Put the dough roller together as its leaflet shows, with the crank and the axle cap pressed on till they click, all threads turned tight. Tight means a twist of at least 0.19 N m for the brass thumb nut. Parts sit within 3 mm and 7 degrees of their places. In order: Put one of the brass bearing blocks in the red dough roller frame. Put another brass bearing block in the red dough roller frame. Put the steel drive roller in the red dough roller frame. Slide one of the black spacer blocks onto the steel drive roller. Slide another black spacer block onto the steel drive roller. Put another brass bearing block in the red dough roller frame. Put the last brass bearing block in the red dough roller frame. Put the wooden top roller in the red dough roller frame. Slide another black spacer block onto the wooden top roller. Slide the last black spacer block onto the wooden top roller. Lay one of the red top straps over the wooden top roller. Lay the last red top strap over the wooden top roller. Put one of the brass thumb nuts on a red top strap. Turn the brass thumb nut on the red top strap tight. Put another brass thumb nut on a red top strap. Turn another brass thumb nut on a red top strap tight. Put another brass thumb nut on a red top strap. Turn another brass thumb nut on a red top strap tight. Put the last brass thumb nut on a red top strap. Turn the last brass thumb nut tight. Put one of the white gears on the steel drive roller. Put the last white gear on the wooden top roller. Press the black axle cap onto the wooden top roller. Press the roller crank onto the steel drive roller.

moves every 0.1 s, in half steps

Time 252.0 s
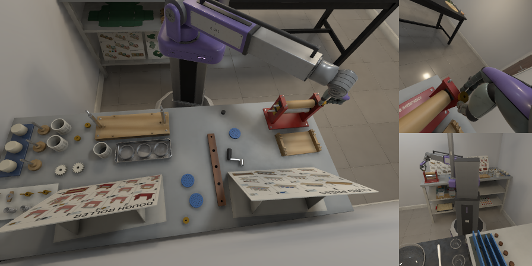C565 R647668370500600500592500539019t515530621i523563622m506564621r492531577l482532569e602619371

R500496502500602500500t504530486i498487496m500487495r500499496l502499496
R502496500500610500500t505530486i498487496r500499496l502500496
R502498500498614498500t505530486i498486496r500499496l501500496
R502496500496614497500m499487495r500499496l501499496
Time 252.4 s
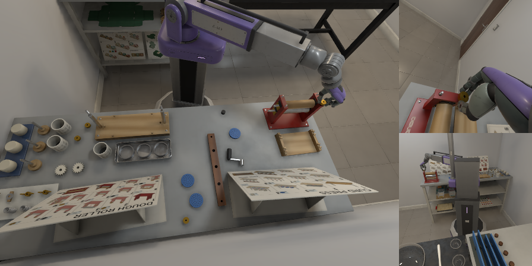C565 R647668370499600501594501465016t514531621i524562622m506562621r492530572l483531563e598619389

R502496498498614500500i498487496m499488495r500499496l500499496
R502498498498614500500t506525489i498490497m499490496r500499496l500500496
R501498496496614499500t506522492i498492498m500492497r500499496
R501496496496614499500t505518493i499494498m500494497r500500496l501500498
